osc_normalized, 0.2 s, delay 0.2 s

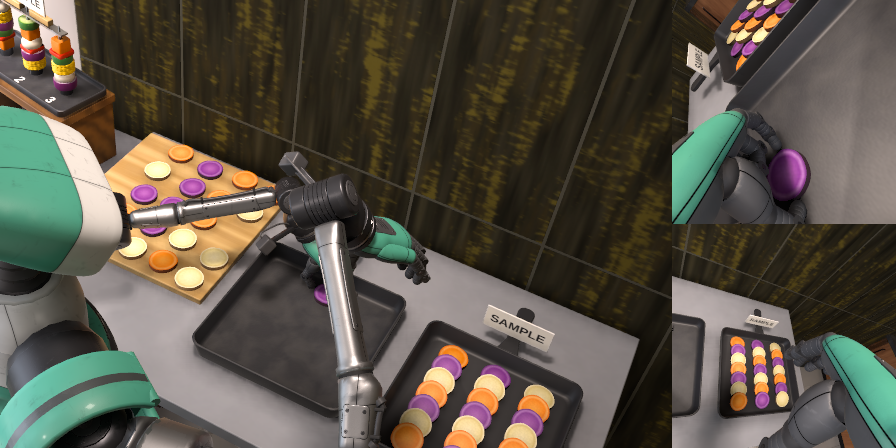R 436 -155 396, 0 0 -100, 100 0 0, 96, tips 15 -12 123, 21 106 124, 4 106 125, -13 107 122, -28 104 102. L 583 123 13, 8 6 -100, -44 90 2, 39, tips 15 -10 117, 15 -84 117, 6 -44 65, -10 -41 57, -22 -40 52. Base. Camera -120 -788 1278, 44 58 -68, 85 -52 10

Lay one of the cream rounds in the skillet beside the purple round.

[0.000, 0.000, 0.000, 0.000, 0.000, 0.000, -1.00, 0.000, 0.000, 0.000, 0.000, 0.000, 0.000, 0.000, 0.000, 0.000, 0.000, 0.000, 0.000, 0.000, 0.000, 0.000, -0.091, 0.096, 0.151, -0.015, -0.001, 0.065, 0.13, 0.000, 0.000, 0.000, 0.000, 0.000, 0.000, 0.000, 0.004, 0.016, 0.000, 0.002, 0.007, -0.002, 0.000, 0.009, 0.000, 0.000, 0.000]
